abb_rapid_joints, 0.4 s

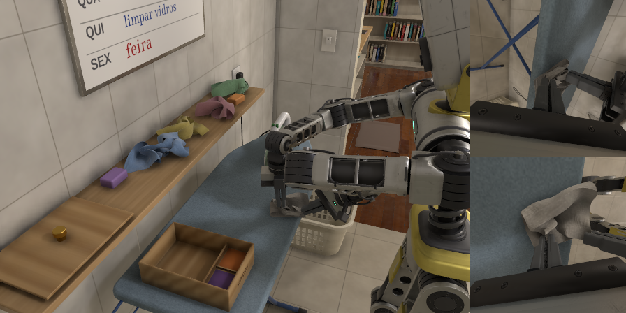R joints 67 15 -78 84 -108 94 146, 434 -23 924, -8 0 -100, -98 -19 8, 3. L joints 82 -3 -128 118 -156 97 44, 354 -21 913, 78 -5 -62, 62 -5 78, 2. Torso joints 485. Base. Camera 236 941 1653, 30 -81 -50, -94 -33 -2
T_ROB_R: MoveAbsJ [66.6,15.0,-78.5,84.3,-108.4,94.3,145.8], vmax, fine, tool0;
T_ROB_R: g_MoveTo 2.7;
T_ROB_L: MoveAbsJ [82.2,-3.1,-128.1,118.2,-156.4,97.3,44.0], vmax, fine, tool0;
T_ROB_L: g_MoveTo 2.2;
Set_torso [485.2];
Set_base [0.0,0.0,0.0];

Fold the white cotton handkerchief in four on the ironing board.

T_ROB_R: MoveAbsJ [68.2,16.3,-79.3,85.5,-106.6,93.8,128.3], vmax, fine, tool0;
T_ROB_R: g_MoveTo 3.7;
T_ROB_L: MoveAbsJ [83.2,-4.4,-127.7,118.1,-154.9,97.6,41.6], vmax, fine, tool0;
T_ROB_L: g_MoveTo 3.6;
